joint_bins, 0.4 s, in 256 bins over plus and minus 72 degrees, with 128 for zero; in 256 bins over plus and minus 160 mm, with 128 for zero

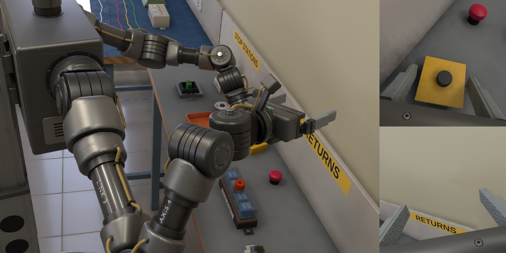R joints -6 63 57 137 -61 -9 -87, 460 -459 1258, 96 26 -7, 27 -95 17, 110. L joints 60 3 -55 56 -62 -10 -142, 620 -96 884, 10 -71 -70, -99 -15 0, 77. Torso joints 753. Camera -95 -1065 1724, 37 74 -56, 91 -41 6

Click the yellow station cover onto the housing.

128 128 128 128 128 128 128 255 127 127 132 127 126 125 126 53 128
